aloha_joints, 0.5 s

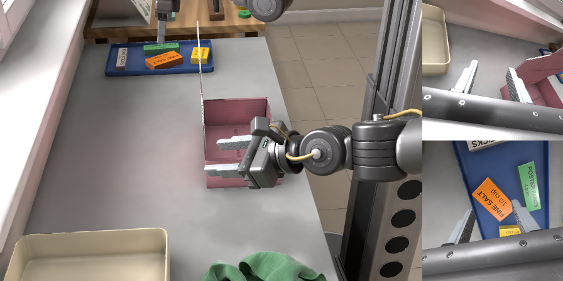R joints 7 2 31 98 17 -97 -44, 426 -466 104, 16 -1 -99, -6 -100 0, 64. L joints -36 38 -4 121 -15 -4 40, 345 267 193, 76 -53 -38, -47 -85 25, 50. Torso joints 926. Base. Camera 429 1035 775, -8 -81 -58, -99 11 -3
[-0.631, 0.669, -0.078, 2.117, -0.269, -0.074, 0.706, 0.45, 0.127, 0.033, 0.535, 1.709, 0.295, -1.698, -0.769, 0.58, 0.926, 0.000, 0.000, 0.000]

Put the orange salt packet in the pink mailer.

[-0.630, 0.669, -0.078, 2.117, -0.269, -0.075, 0.706, 0.45, 0.185, -0.024, 0.720, 1.580, 0.074, -1.635, -1.197, 0.58, 0.926, 0.000, 0.000, -0.001]
